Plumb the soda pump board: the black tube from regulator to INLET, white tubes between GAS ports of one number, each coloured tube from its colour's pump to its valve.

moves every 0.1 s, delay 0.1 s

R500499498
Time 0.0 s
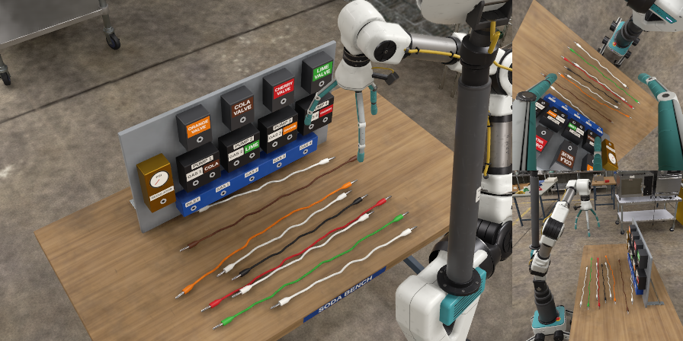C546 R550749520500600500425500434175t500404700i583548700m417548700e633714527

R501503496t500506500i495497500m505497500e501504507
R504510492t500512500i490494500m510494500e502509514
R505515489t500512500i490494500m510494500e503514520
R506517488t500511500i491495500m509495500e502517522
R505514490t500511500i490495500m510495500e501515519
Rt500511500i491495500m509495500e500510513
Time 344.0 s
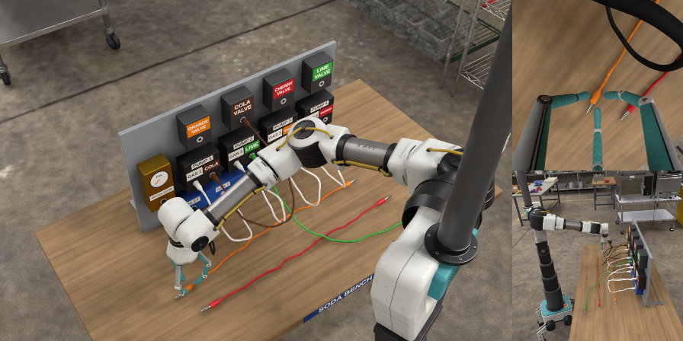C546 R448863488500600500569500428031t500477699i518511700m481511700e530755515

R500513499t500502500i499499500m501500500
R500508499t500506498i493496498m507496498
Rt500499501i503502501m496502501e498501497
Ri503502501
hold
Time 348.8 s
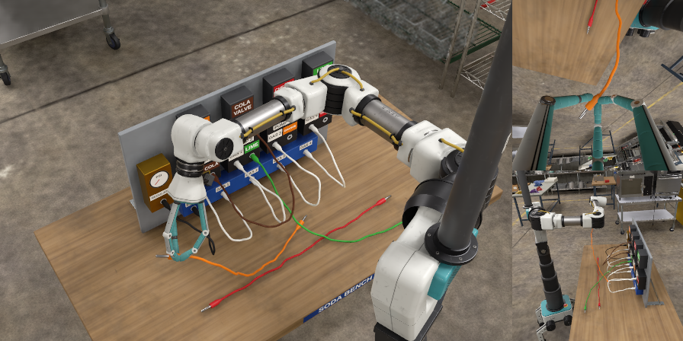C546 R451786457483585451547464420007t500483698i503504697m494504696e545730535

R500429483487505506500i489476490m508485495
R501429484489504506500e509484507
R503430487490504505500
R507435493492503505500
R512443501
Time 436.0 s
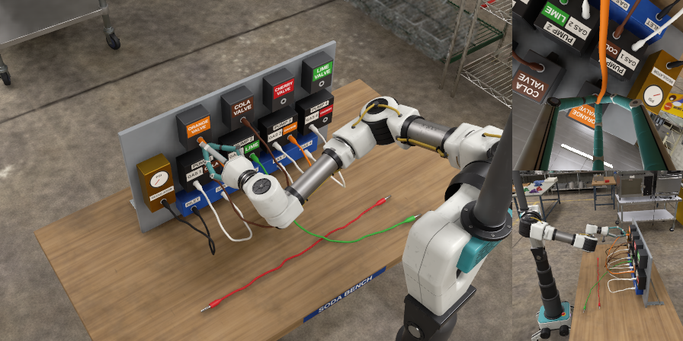C546 R463789547446524580417500444001t500491699i505503699m495505697e576760539

Re487455505
hold
hold
hold
hold
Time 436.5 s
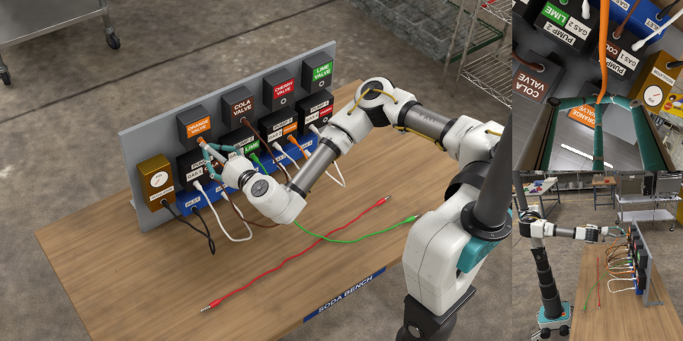C546 R463789547446524580417500444001t500491699i505503699m495505697e572746541

hold
Rt500531486i463479478m533479481
R498499504t500519492i477486487m520486489
R498499503t500497498i501500497m498499498
R499498502t500484501i516510501m483508502
R504496495t500482502i519511502m480509503
R512493484t500486502i517510502e500496501
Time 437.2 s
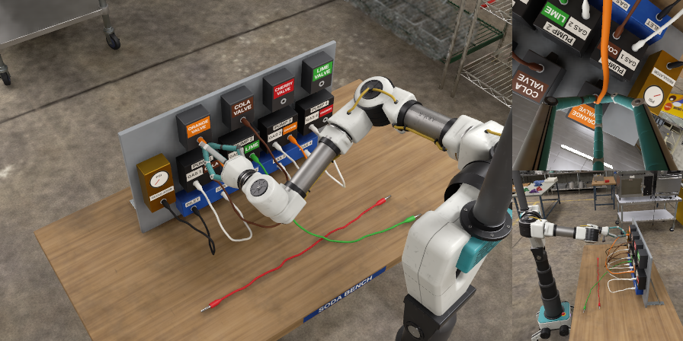C546 R463789548446524581417500444011t500486698i509505697m491506697e571746541

R523488470t500496500i506503500m495502500
R533485462499501499500t500501500i500500499
R547484462496506497500i498499500m501500500
R558486467493510495500t500501500e506507503
R557490478492511495500e503491504
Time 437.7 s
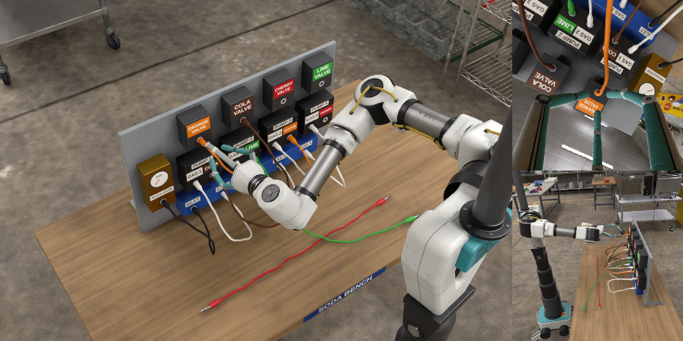C546 R472785538447526581416500445040t500474700i523513699m477513699e572745541

R551495490492511495500e498460506
R554502503490515494500e498436508
R563509513486519493500e505432511
R571515520482524492500e517441515
R575520524479527492500e526446516
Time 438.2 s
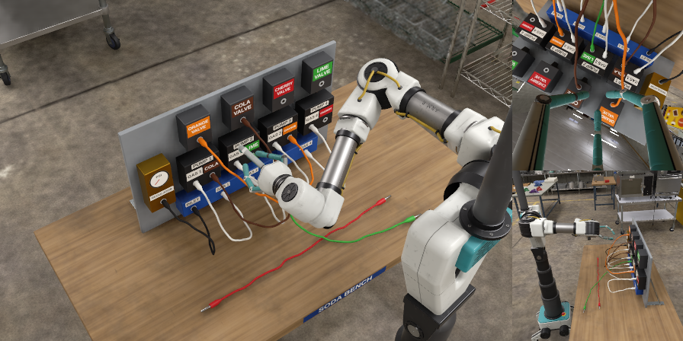C546 R494786534463540584408499460040t500474699i522513699m477514699e573731544

R574524527476529493500e537460521
R572528528475530495500e548481525
R570531528473531497500e561501530
R568535529473531499500e571513532
R566537529473531501500e578517530
